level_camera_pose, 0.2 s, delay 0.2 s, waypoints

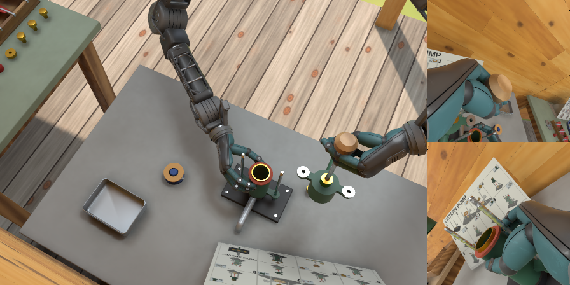R 87 1041 417, 88 15 -46, -46 -1 -89, 50, tips 15 17 124, 21 82 125, 4 82 125, -12 81 122. L 201 739 361, -81 32 49, 45 -19 87, 0, tips 15 -51 120, 23 -51 124, 5 -38 118, -10 -43 56. Base. Camera 1174, -2 90 44, 100 3 0
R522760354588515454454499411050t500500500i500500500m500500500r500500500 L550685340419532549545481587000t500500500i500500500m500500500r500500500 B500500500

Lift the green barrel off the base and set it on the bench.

R522760354587516454453499412036t505547482i499469493m500483496r500492499 L556685337419533549545481587000t507469478i495522488m499506495
